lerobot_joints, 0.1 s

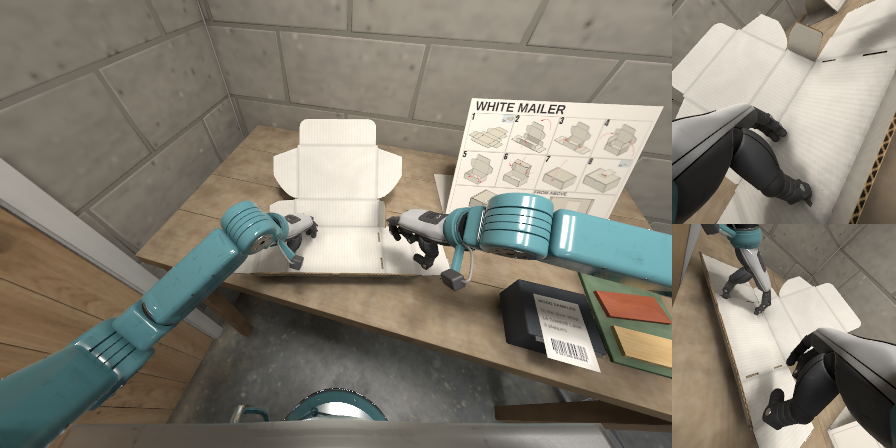R joints 65 57 -71 135 43 -66 45, 422 -146 100, 5 1 -100, 83 56 5, 25, tips 16 19 106, 16 75 107, 6 44 74. L joints 35 23 -42 112 21 -79 24, 485 83 16, 1 0 -100, -90 43 -1, 77, tips 15 -2 124, 21 -92 125, 4 -94 125. Torso joints 273. Base. Head 0 52. Camera 155 0 521, 62 0 -78, 0 -100 0
{"right_j1.pos": 65.0, "right_j2.pos": 57.3, "right_j3.pos": -71.4, "right_j4.pos": 135.3, "right_j5.pos": 42.6, "right_j6.pos": -65.8, "right_j7.pos": 44.8, "right_grip.pos": 27, "right_thumb_x.pos": 16.1, "right_thumb_y.pos": 19.0, "right_thumb_z.pos": 106.2, "right_index_x.pos": 16.3, "right_index_y.pos": 75.3, "right_index_z.pos": 107.1, "right_middle_x.pos": 5.8, "right_middle_y.pos": 43.6, "right_middle_z.pos": 74.4, "left_j1.pos": 34.6, "left_j2.pos": 22.7, "left_j3.pos": -42.4, "left_j4.pos": 111.8, "left_j5.pos": 20.7, "left_j6.pos": -78.8, "left_j7.pos": 24.5, "left_grip.pos": 80, "left_thumb_x.pos": 14.8, "left_thumb_y.pos": -1.5, "left_thumb_z.pos": 123.9, "left_index_x.pos": 20.8, "left_index_y.pos": -92.1, "left_index_z.pos": 125.4, "left_middle_x.pos": 3.7, "left_middle_y.pos": -94.1, "left_middle_z.pos": 124.7, "t1.pos": 272.7, "forward.pos": 0.0, "left.pos": 0.0, "turn_left.pos": 0.0, "pan.pos": 0.0, "tilt.pos": 51.5}

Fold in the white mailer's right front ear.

{"right_j1.pos": 64.2, "right_j2.pos": 59.8, "right_j3.pos": -72.8, "right_j4.pos": 136.6, "right_j5.pos": 47.1, "right_j6.pos": -62.3, "right_j7.pos": 37.5, "right_grip.pos": 27, "right_thumb_x.pos": 16.0, "right_thumb_y.pos": 19.0, "right_thumb_z.pos": 106.2, "right_index_x.pos": 16.2, "right_index_y.pos": 75.3, "right_index_z.pos": 107.2, "right_middle_x.pos": 5.8, "right_middle_y.pos": 43.7, "right_middle_z.pos": 74.4, "left_j1.pos": 33.8, "left_j2.pos": 22.7, "left_j3.pos": -42.8, "left_j4.pos": 110.3, "left_j5.pos": 20.3, "left_j6.pos": -77.2, "left_j7.pos": 24.3, "left_grip.pos": 77, "left_thumb_x.pos": 16.8, "left_thumb_y.pos": -7.6, "left_thumb_z.pos": 124.9, "left_index_x.pos": 20.7, "left_index_y.pos": -92.0, "left_index_z.pos": 125.4, "left_middle_x.pos": 3.1, "left_middle_y.pos": -101.9, "left_middle_z.pos": 125.2, "t1.pos": 272.0, "forward.pos": -0.1, "left.pos": 0.1, "turn_left.pos": 0.0, "pan.pos": 0.1, "tilt.pos": 51.5}
